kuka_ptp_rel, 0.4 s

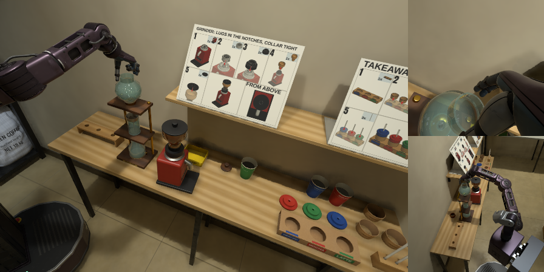R joints 120 40 -104 66 101 -68 12, 623 -221 469, 0 0 -100, 97 25 0, 76, tips 13 -5 105, 20 83 105, 6 83 105, -8 33 53, -18 33 47. Torso joints 739. Base. Camera 321 -1040 867, 53 56 -64, 77 -62 10

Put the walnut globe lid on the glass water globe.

PTP_REL {A1 4.46, A2 8.25, A3 0.21, A4 9.51, A5 -0.38, A6 0.02, A7 2.11}
GRIP(75.6)
SET_ring({ring_x 0.0, ring_y -0.1, ring_z 2.1})
SET_little({little_x 0.7, little_y -0.1, little_z 2.7})
